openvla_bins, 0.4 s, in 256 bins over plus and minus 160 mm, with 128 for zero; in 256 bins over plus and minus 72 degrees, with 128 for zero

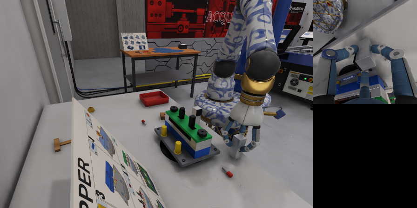R 262 126 530, -3 89 45, -58 35 -73, 29, tips 0 -24 146, 20 11 147, -19 11 147. Base. Camera 394, 2 -90 -44

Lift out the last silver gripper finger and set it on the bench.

128 129 129 128 128 128 26 128 128 128 129 129 128 127 129 128 128 128 128
